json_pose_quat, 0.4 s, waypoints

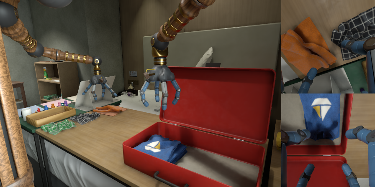R 514 -305 258, 0 0 -100, 69 73 0, 115, tips 0 -68 179, 67 0 179, 0 67 179, -67 0 179. L 681 395 159, -1 0 -100, -92 -39 1, 90, tips 0 55 179, 146 0 158, 0 -55 179, -146 0 157. Base. Camera -184 -768 502, 75 63 -23, 64 -77 -4
{"right": {"position": [0.514, -0.305, 0.258], "rotation": [0.001, -0.370, -0.929, 0.000], "gripper": 0.115, "thumb": [0.000, -0.068, 0.179], "index": [0.067, 0.000, 0.179], "middle": [0.000, 0.067, 0.179], "ring": [-0.067, 0.000, 0.179]}, "left": {"position": [0.681, 0.395, 0.159], "rotation": [0.002, 0.834, -0.552, -0.007], "gripper": 0.090, "thumb": [0.000, 0.055, 0.179], "index": [0.146, 0.000, 0.158], "middle": [0.000, -0.055, 0.179], "ring": [-0.146, 0.000, 0.157]}, "base": [0.000, 0.000, 0.000]}

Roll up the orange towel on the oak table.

{"right": {"ring": [-0.068, 0.000, 0.179]}, "left": {"position": [0.758, 0.399, 0.116], "rotation": [0.000, 0.865, -0.501, -0.004], "gripper": 0.091}}
